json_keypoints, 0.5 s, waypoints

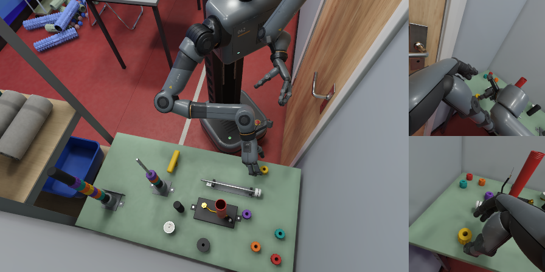R 555 -237 73, 33 30 -89, 67 -74 0, 61, tips 17 8 124, 27 85 125, 6 86 125, -13 40 66. L 380 -99 265, 24 -83 -50, -97 -26 -3, 96, tips 17 13 122, 29 -106 123, 6 -107 125, -18 -107 121. Base. Camera 787 -549 1051, -43 16 -89, 49 87 -8
{"right": {"points": [515.1, -273.5, 180.4, 527.5, -207.1, 73.2, 581.9, -267.3, 73.0], "thumb": [17.0, 8.0, 123.7], "index": [27.1, 85.5, 125.0], "middle": [5.6, 86.0, 124.8], "ring": [-13.1, 40.1, 66.2]}, "left": {"points": [351.6, 0.9, 324.7, 324.4, -114.0, 263.0, 436.4, -83.9, 266.6], "thumb": [16.8, 12.6, 122.0], "index": [29.1, -105.9, 123.5], "middle": [5.6, -106.9, 124.6], "ring": [-18.0, -107.0, 121.0]}, "base": [0.0, 0.0, 0.000]}

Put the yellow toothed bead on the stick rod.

{"right": {"points": [522.2, -265.6, 158.9, 536.6, -201.2, 51.9, 587.1, -257.0, 51.5], "thumb": [17.0, 13.0, 123.7], "index": [27.1, 81.5, 125.0], "middle": [5.6, 81.0, 124.8], "ring": [-13.4, 40.8, 65.5]}, "left": {"points": [351.8, 1.3, 324.6, 324.6, -113.7, 263.0, 436.5, -83.6, 266.6]}}
